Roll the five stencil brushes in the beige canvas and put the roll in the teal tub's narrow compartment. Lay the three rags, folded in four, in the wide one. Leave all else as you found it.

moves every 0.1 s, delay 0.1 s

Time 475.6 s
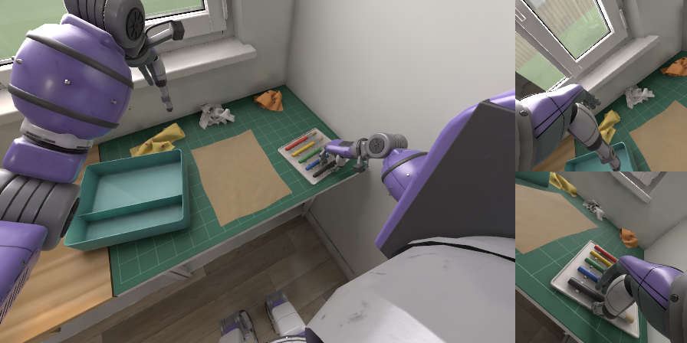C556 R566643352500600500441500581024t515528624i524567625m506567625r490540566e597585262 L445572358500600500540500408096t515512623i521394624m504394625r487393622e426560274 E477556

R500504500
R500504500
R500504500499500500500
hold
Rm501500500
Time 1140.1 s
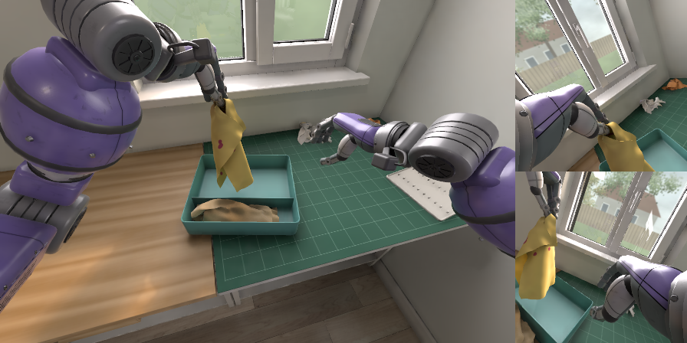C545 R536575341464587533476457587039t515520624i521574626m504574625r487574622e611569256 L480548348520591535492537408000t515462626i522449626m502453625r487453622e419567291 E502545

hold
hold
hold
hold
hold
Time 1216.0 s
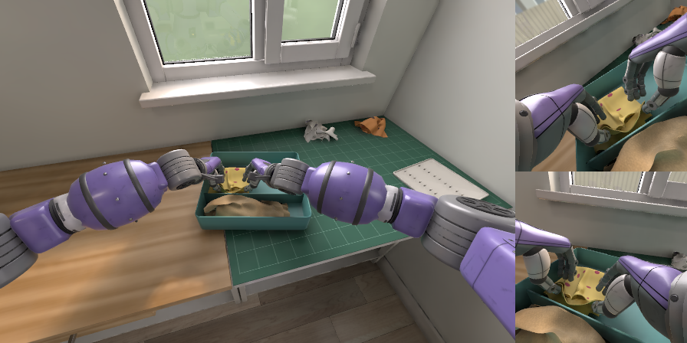C545 R492617354453588507494489599021t515529624i521565625m504565626r488565622e579566285 L470617354511599510493511401020t515471624i521436625m504436625r488435622e405566275 E502545

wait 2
R500495500t500498500i500502500m500502500r500503500 L500495500t500503500i500497501m500498501r500497500e498495502
R500490500 L500490500e497492503
R501484500499500499500 L500484500500500499500t500502500m500498500r500498500
R501480500 L501481499499500498500
R501477500500500498500 L500477500
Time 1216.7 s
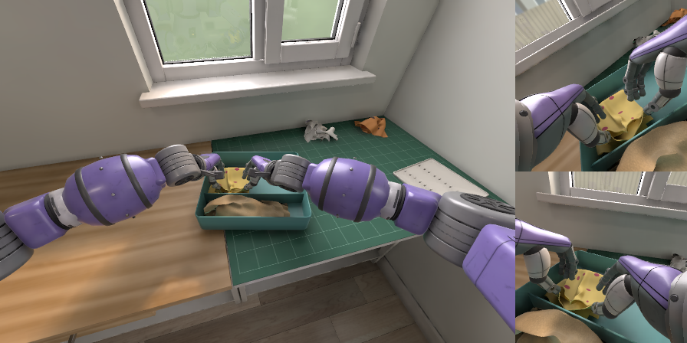C544 R489609358453588506493489599024t515527624i521566625m504566626r488567622e577560290 L467609358512599510493511401025t515473624i521433626m504434626r487433622e402560280 E502545

R502477500 L500477500500500499500
R505477498501500498500 L498477499500501498500
R511478497501500498500 L496478498501501498500
R518479496503499497500e518485496 L493479497503502498500
R524478495505498497500e523485493 L491479496505503497500
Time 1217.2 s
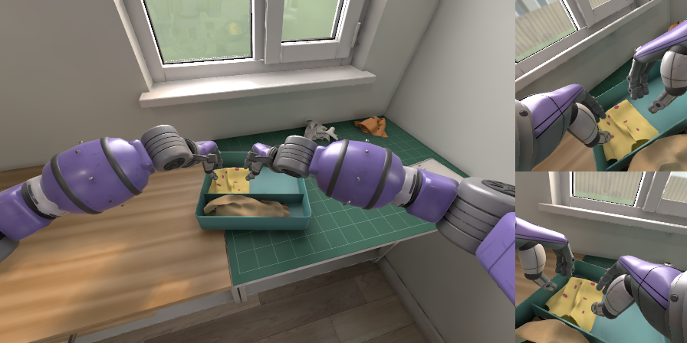C544 R492597357456590507493489599025t515527624i521567626m504567626r488567622e580554291 L467597358515598510493511401025t515473624i521433626m504433625r487433622e399555280 E502545

R530479493506498496500e528486488 L488480495505503496500
R532481492506499496500e529488485 L487481494505503496500
R533480492507499496500e529486483 L486480494505503496500
R533480492506498496500 L486481494505503496500
R534479492506498496500 L486480494506503496500
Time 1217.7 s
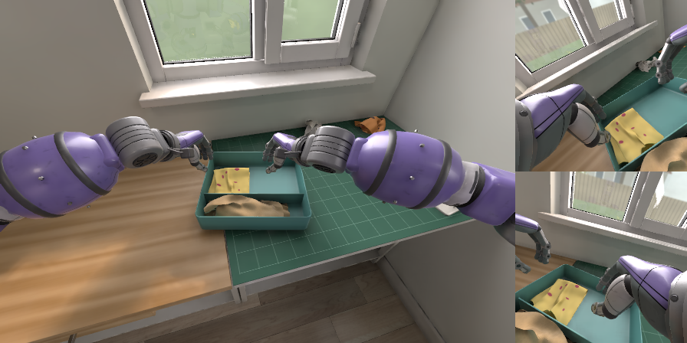C544 R507587354462591516490478597025t515527624i521567626m504567626r488568622e594547285 L461587355522596518489521403025t515473624i521433626m504433625r487433622e391551273 E502545

R533481492506498497500 L487481494506503497500
R533481493506498497500 L486480495505503497500
R532481493506499496500 L487481495505504496500
R527484494505499497500 L489485496504503497500
R518489496503499498500 L493490497503502498500
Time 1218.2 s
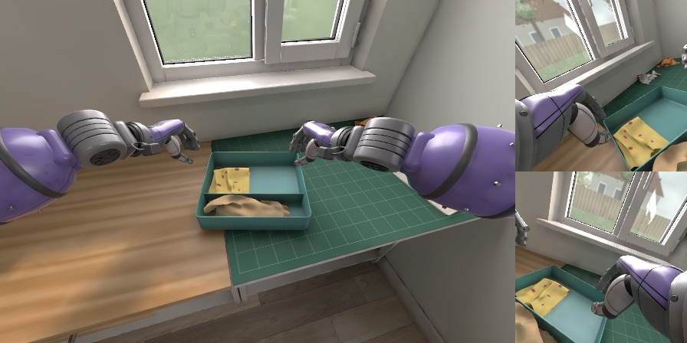C545 R528580346467591526485468594025t515527624i521567626m504567626r488568622e610545269 L457580349529592526485531406025t515473624i521433626m504433625r487433622e385549260 E502545

R509494498 L496495499
R503498500
L500500500
hold
hold
B500498501
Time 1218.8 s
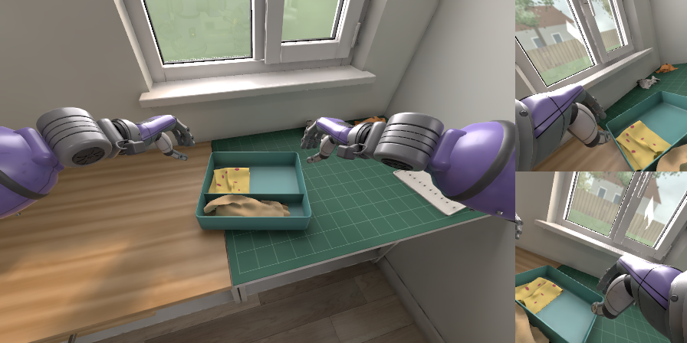C545 R533577345469591528484466593025t515527624i521567626m504567626r488568622e614543265 L455577348531591528484534407025t515473624i521433626m504433625r487433622e384547257 E502545

B501495502
B503490504
B504486505
B505482506
B506479508
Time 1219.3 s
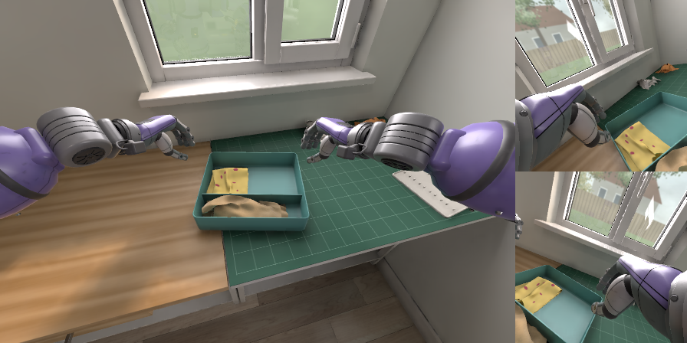C545 R534578346469591528485466593025t515527624i521567626m504567626r488568622e614543265 L456578349531591528483534408025t515473624i521433626m504433625r487433622e384548259 E502545

B507476510
B508473511
B508469511
B509467512
B510465513
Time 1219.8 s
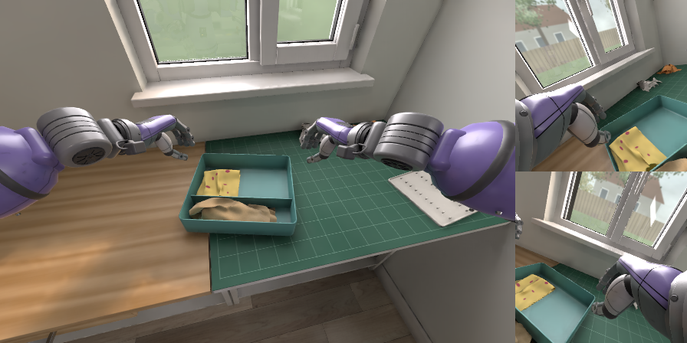C545 R530578347469591528484466593025t515527624i521567626m504567626r488568622e611544266 L453578350531591528483534408025t515473624i521433626m504433625r487433622e381548260 E502545

B511464514
B511462515
B511460515
B511460515
B511460515
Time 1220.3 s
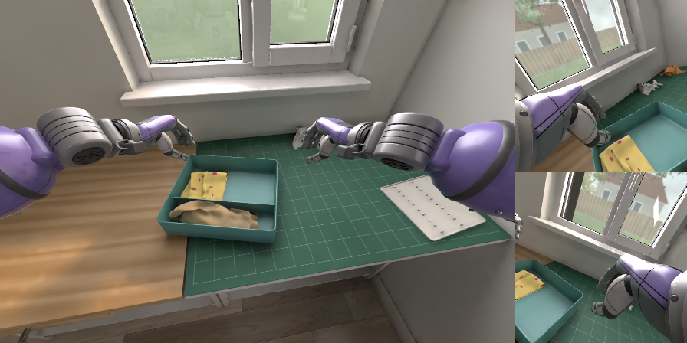C545 R535579345469591528484466593025t515527624i521567626m504567626r488568622e615545264 L457579348531591528483534408025t515473624i521433626m504433625r487433622e386549258 E502545

B511460515
B511461515
B511461515
B511464514
B510465513
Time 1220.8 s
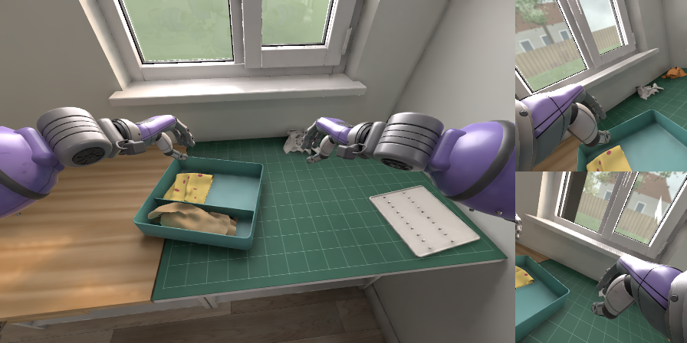C546 R534578343469591528484466593025t515527624i521567626m504567626r488568622e614543263 L456578346531591528484534407025t515473624i521433626m504433625r487433622e385547255 E502545

B509467513
B508470512
B508472511
B507475509
B506479508
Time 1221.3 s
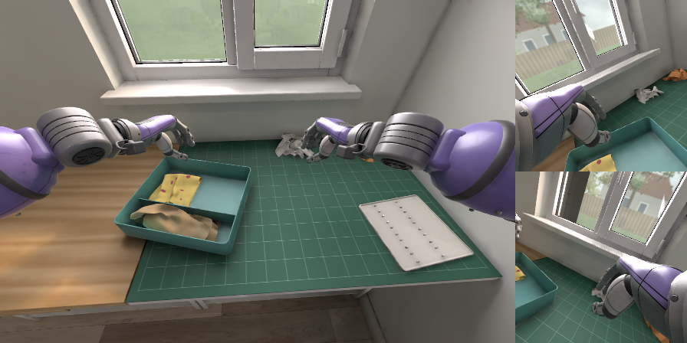C545 R533579347469591528484466593025t515527624i521567626m504567626r488568622e614544267 L456579349531591528484534407025t515473624i521433626m504433625r487433622e385549258 E502545

B505483506
B504487505
B503490504
hold
hold
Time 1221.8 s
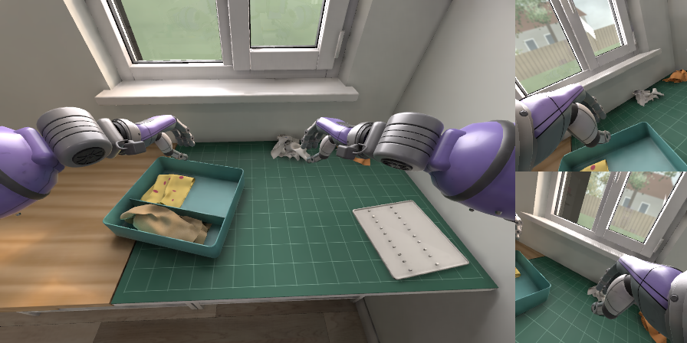C546 R532580344468591528484466593025t515527624i521567626m504567626r488568622e613545264 L455580346531591528484534407025t515473624i521433626m504433625r487433622e383550255 E502545

hold
hold
hold
hold
hold
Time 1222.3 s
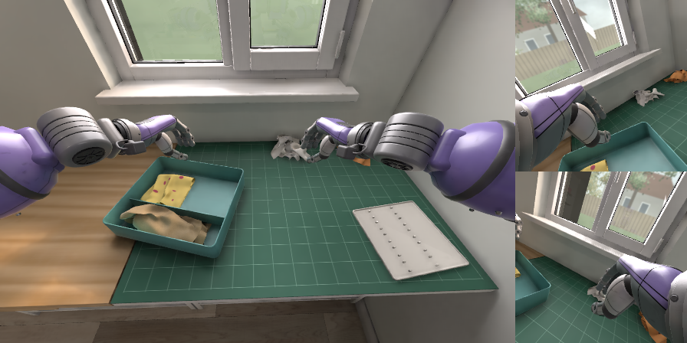C545 R533578347469591528485466593025t515527624i521567626m504567626r488568622e613543266 L455578350531591528483534408025t515473624i521433626m504433625r487433622e383547260 E502545

hold
R498504506502500499500t500496500i500504500m500504500r500504500
R495510514504501498500t500491500i500509500m500510500r500509500
R492516523505502497500t500490500i500510500m500510500r500510500
R490520529507502497500
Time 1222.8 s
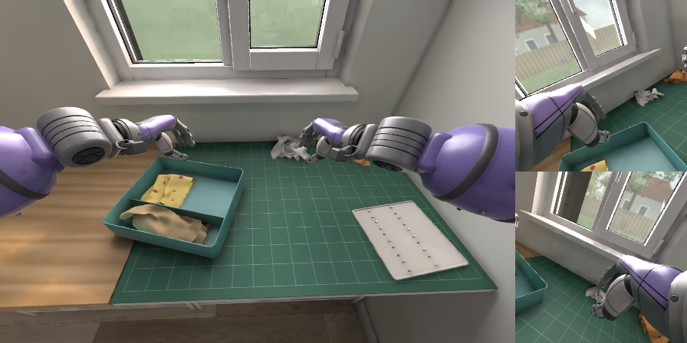C545 R531580351471590532485463592037t515521624i521573626m504573626r488574622e611545267 L455578350531591528483534408025t515473624i521433626m504433625r487433622e383547260 E502545

R489522532508502497500
R489523532509503496500
R489522532509503496500e476520516
R489523532509503496500
R490523530508503496500
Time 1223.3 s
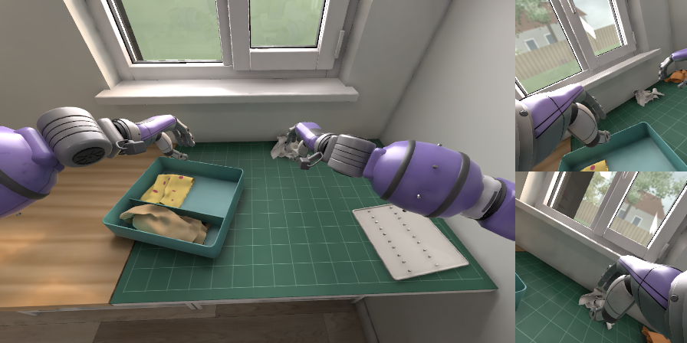C545 R526591368478587545486452586046t515516624i521577626m504577626r488578622e600555276 L455578350531591528483534408025t515473624i521433626m504433625r487433622e383547260 E502545

R492524528507503497500
R493524526506503497500
R494525525505504497500
R494525524505504498500
R494525524505504498500
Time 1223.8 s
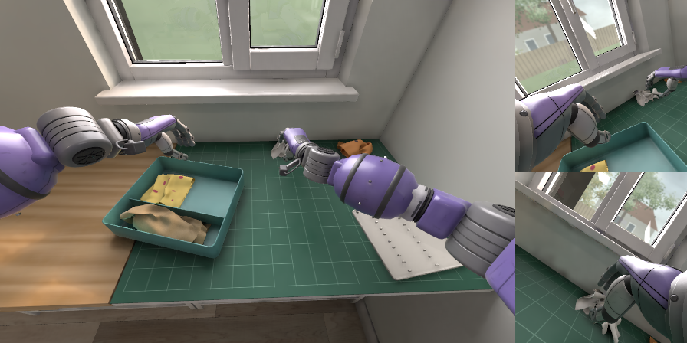C545 R523604383486582555488444582046t515516624i521577626m504577626r488578622e586566282 L455578350531591528483534408025t515473624i521433626m504433625r487433622e383547260 E502545

R495523523505504497500e468514507
R495521521504504497500
R496517519503502499500
R497513517
R498509516
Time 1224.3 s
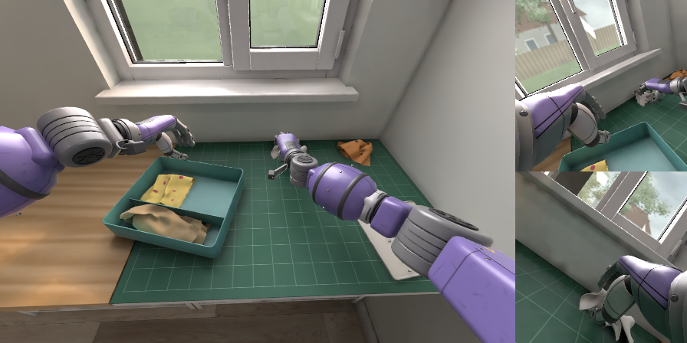C545 R520615394492579561490439578046t515516624i521577626m504577626r488578622e569573285 L455578350531591528483534408025t515473624i521433626m504433625r487433622e383547260 E502545

R498506516
R498506515
R498505515
R498504512
R499503508
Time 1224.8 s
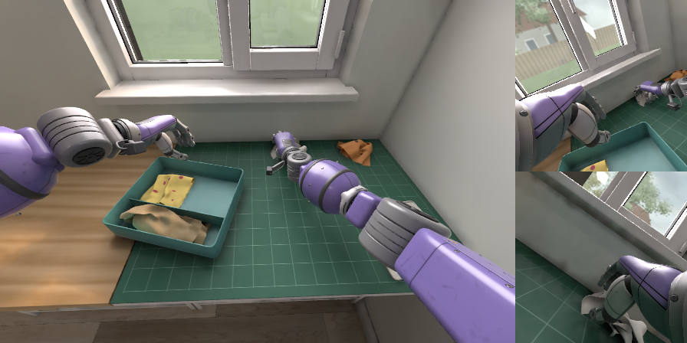C545 R519618402492579561490439578046t515516624i521577626m504577626r488578622e557573289 L455578350531591528483534408025t515473624i521433626m504433625r487433622e383547260 E502545

R499503504
hold
hold
hold
Rt500502500i500499500m500498500r500498500
R500501501t500506500i500495500m500494500r500495500
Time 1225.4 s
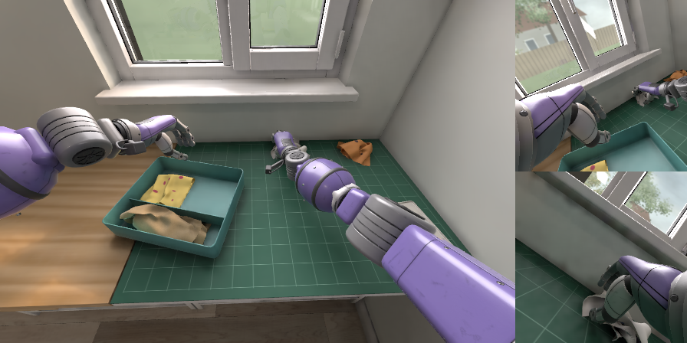C545 R519619404492579561490438578046t515516624i521577626m504577626r488578622e552572290 L455578350531591528483534408025t515473624i521433626m504433625r487433622e383547260 E502545

Rr500495500
R499501501t500505500i500494500m500494500r500494500
R499501501t500504500i500494500m500494500r500494500
R499501501t500504500i500494500m500494500r500494500
R500501501t500504500i500494500m500494500r500494500
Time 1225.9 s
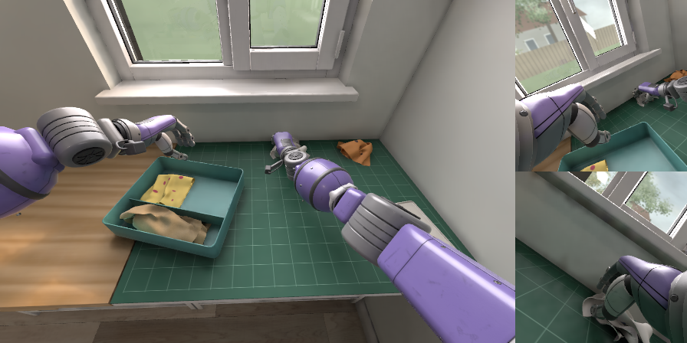C545 R519619404492579561490438578030t515524624i521569626m504568626r488570622e550571290 L455578350531591528483534408025t515473624i521433626m504433625r487433622e383547260 E502545

R500501502t500504500i500494500m500494500r500494500
Rt500504500i500494500m500494500r500494500
R499501501t500504500i500494500m500494500r500494500
R499501501t500505500i500494500m500494500r500494500
R499501501t500505500i500494500m500494500r500494500
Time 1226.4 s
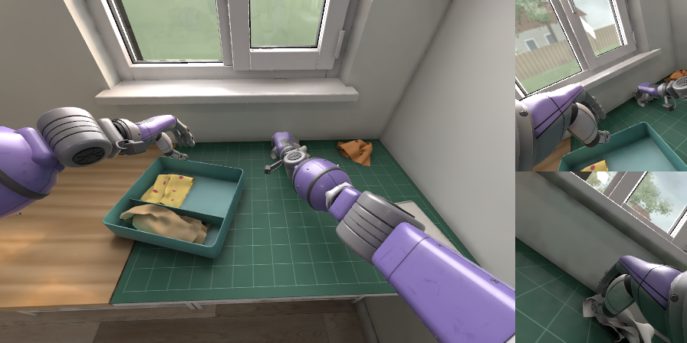C545 R519620405492579561490438578015t515529624i521560626m504559626r488560622e548571290 L455578350531591528483534408025t515473624i521433626m504433625r487433622e383547260 E502545

Rt500505500i500494500m500494500r500494499
Rt500505500i500494500m500494500r500494499
Rt500505500i500493499m500494499r500494500
Rt500505500i500493498m500494499
Rt500506500r500495500
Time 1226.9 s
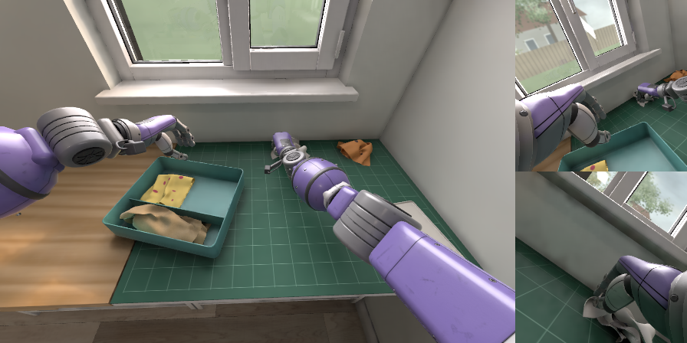C545 R518620405492579561490438578000t515536625i521551626m504550626r488551622e546570291 L455578350531591528483534408025t515473624i521433626m504433625r487433622e383547260 E502545

Rt500507500
Ri500498499
Rt501511496i499496498m501496498
Rt502517493i499493497m501494497
Rt502520491i499490496m501493496
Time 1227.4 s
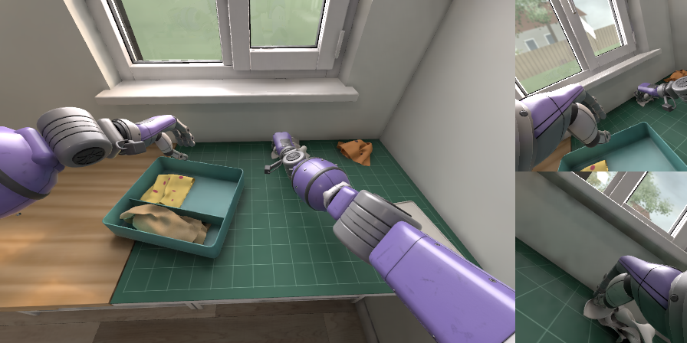C545 R518620405492579561490438578000t515540625i521549625m504548626r488547622e546570291 L455578350531591528483534408025t515473624i521433626m504433625r487433622e383547260 E502545

hold
Rt502517493
hold
Ri497490496
hold
R501496499
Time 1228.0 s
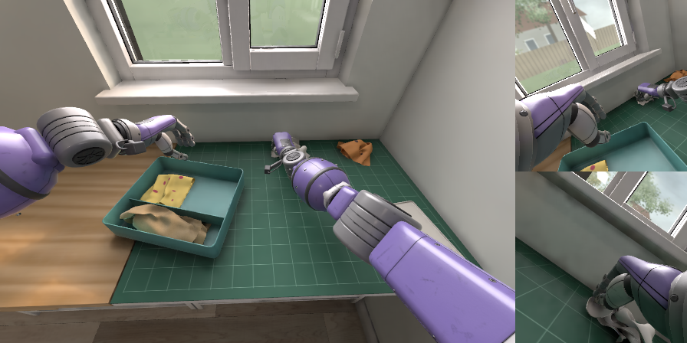C545 R518620405492579561490438578000t515543624i522550625m504548626r488547622e546570291 L455578350531591528483534408025t515473624i521433626m504433625r487433622e383547260 E502545

R501493497
R502488494
R501485492
R501484491
R501484490
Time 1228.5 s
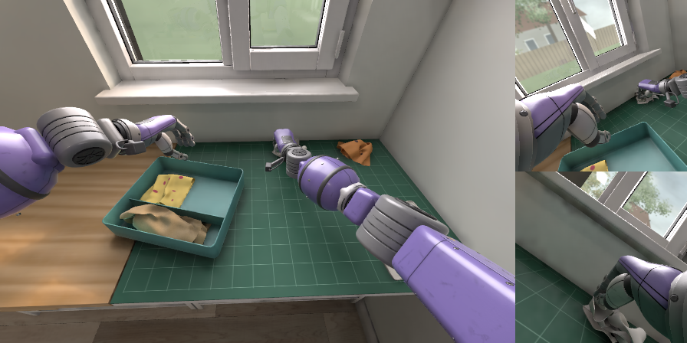C545 R519615402492579561490438578000t515543624i521550626m504548626r488547622e556572289 L455578350531591528483534408025t515473624i521433626m504433625r487433622e383547260 E502545

R502484490499500500500
R502484490497499501500
R502484489497498501500
R502484489497498502500
R501485488497499502500
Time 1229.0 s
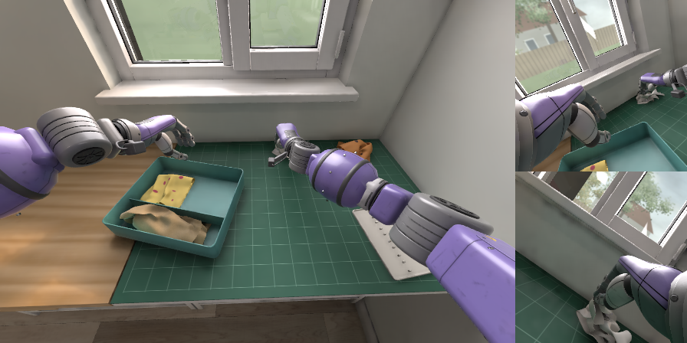C545 R520607396490581558489441580000t515543624i521550626m504548626r488547622e568569288 L455578350531591528483534408025t515473624i521433626m504433625r487433622e383547260 E502545

R501484489497499501500
R501488491497499501500
R501492494
R500496497
hold
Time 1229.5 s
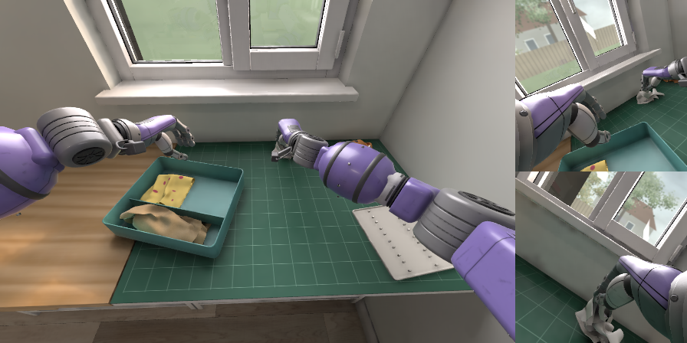C545 R520601392488583555489444582000t515543624i521550626m504548626r488547622e576565287 L455578350531591528483534408025t515473624i521433626m504433625r487433622e383547260 E502545

hold
hold
hold
hold
R500500501
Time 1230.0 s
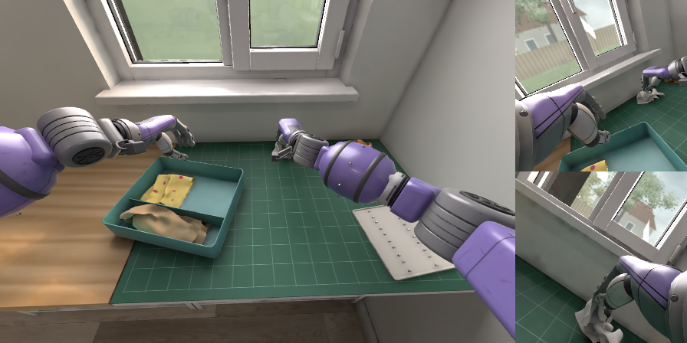C545 R520600392488583555489444582000t515543624i521550626m504548626r488547622e576565287 L455578350531591528483534408025t515473624i521433626m504433625r487433622e383547260 E502545

hold
hold
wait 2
R500494497
R500488493499499500500e510490500
R501480488498499501500e516486500
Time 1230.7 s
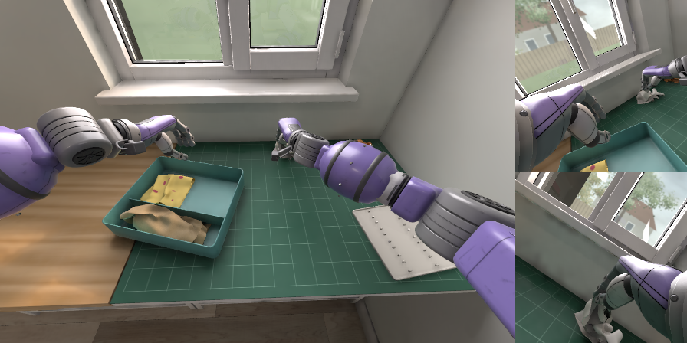C545 R520599391488583555489444582000t515543624i521550626m504548626r488547622e577565287 L455578350531591528483534408025t515473624i521433626m504433625r487433622e383547260 E502545

R501476484498499501500e519485498
R501473483498499501500
R500471483497499501500
R500473483
R501472483498499501500
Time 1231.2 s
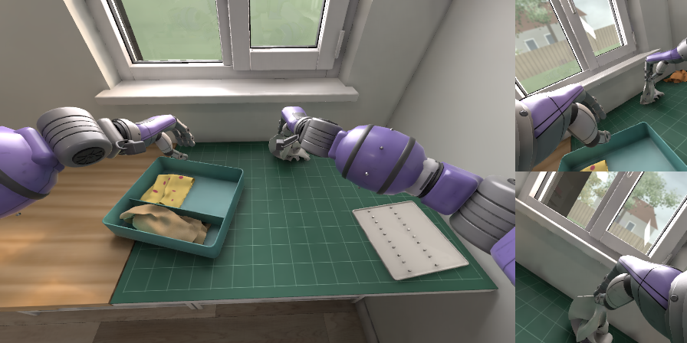C545 R520586383485585551489447584000t515543624i521550626m504548625r488547622e585557287 L455578350531591528483534408025t515473624i521433626m504433625r487433622e383547260 E502545

R501472482497499501500
R501471482497499501500
R500472482498499501500e511484498
R499471482e510484498
R500473482499500502500e509486497
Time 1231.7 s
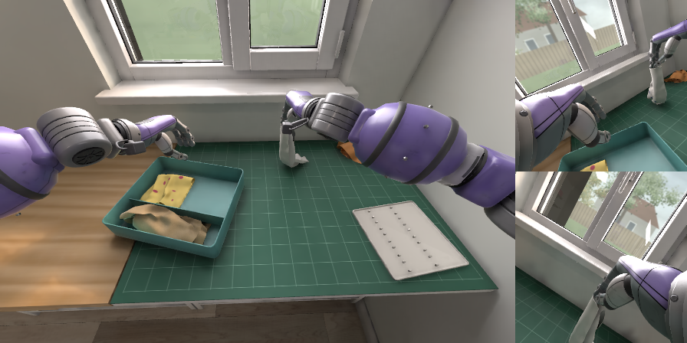C545 R520570372483586548488450586000t515543624i521550626m504548626r488547622e592549284 L454577348531591528483534408025t515473624i521433626m504433625r487433622e383546258 E502545

R499473482e508488497
R500473483500500502500e508488497
R499473482
R500472482500500501500
R499472482499500501500
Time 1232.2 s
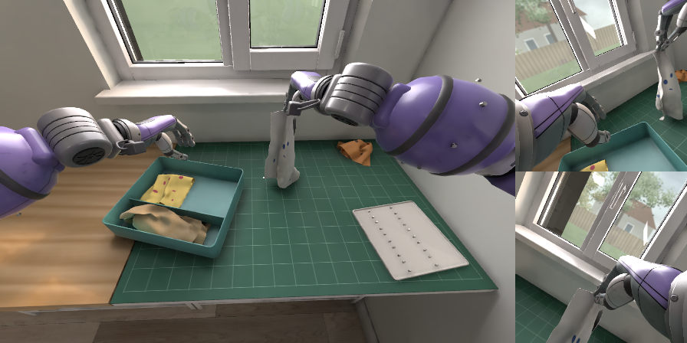C545 R520557364481586548490450586000t515543624i521550626m504548626r488547622e597544283 L455578350531591528483534408025t515473624i521433626m504433625r487433622e383547260 E502545

R499473482499500502500
R499474483
R500479486500500501500
R500485490500500501500e503490499
R500492495
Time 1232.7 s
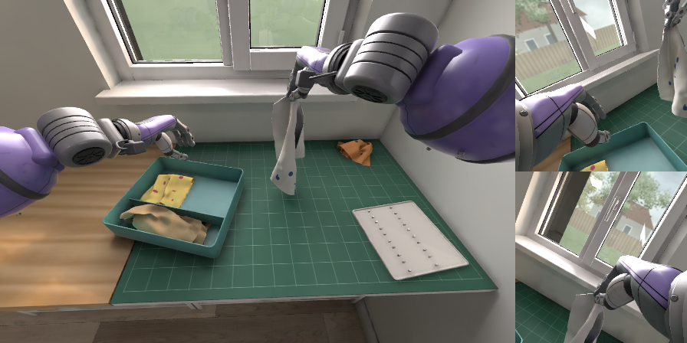C545 R520544355479585548492450586000t515543624i521550626m504548626r488547622e599538282 L455578350531591528483534408025t515473624i521433626m504433625r487433622e383547260 E502545

hold
hold
hold
hold
B499500500
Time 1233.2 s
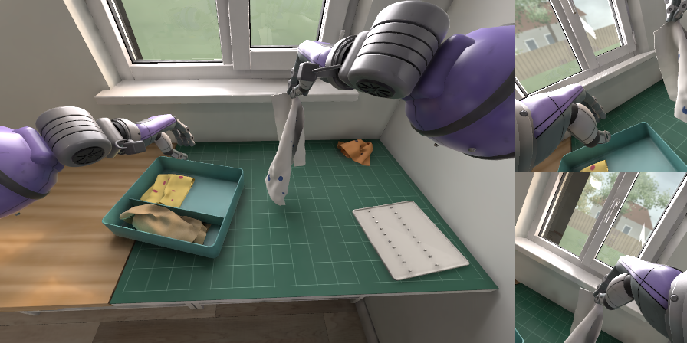C545 R519541353478585547491450586000t515543624i521550626m504548626r488547622e599535281 L454576348531591528483534408025t515473624i521433626m504433625r487433622e383546258 E502545

B492500500
B480500499
B465500499
B452500499
B443500499
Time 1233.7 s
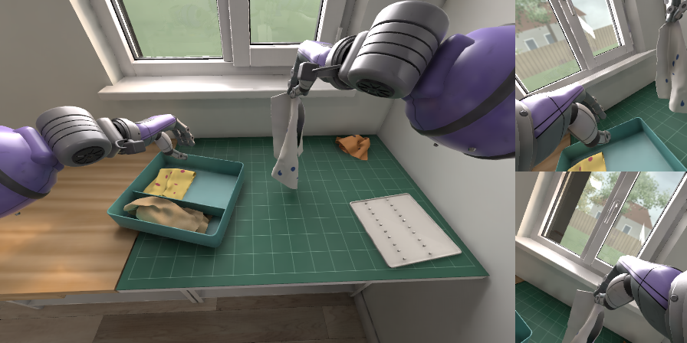C545 R519545348478585547492450586000t515543624i521550626m504548626r488547622e599538277 L454580343531591527483534407025t515473624i521433626m504433625r487433622e382549255 E502545

B439500499
B438499498
B440499498
B448500499
B459500499
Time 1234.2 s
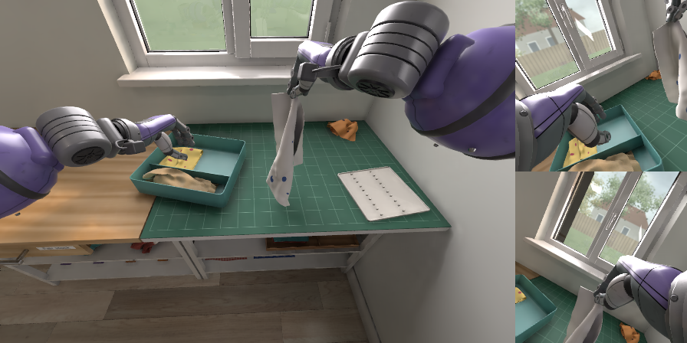C545 R517540351478585548492450586000t515543624i521550626m504548626r488547622e597534282 L453575347531591528483534408025t515473624i521433626m504433625r487433622e380545261 E502545

B471500499
B486500500
hold
hold
hold
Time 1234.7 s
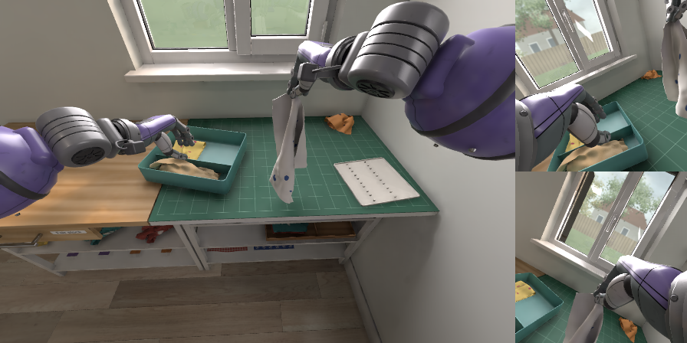C545 R518544353478585547491450586000t515543624i521550626m504548626r488547622e598537282 L453579349531591528483534408025t515473624i521433626m504433625r487433622e381549258 E502545

hold
hold
hold
hold
hold
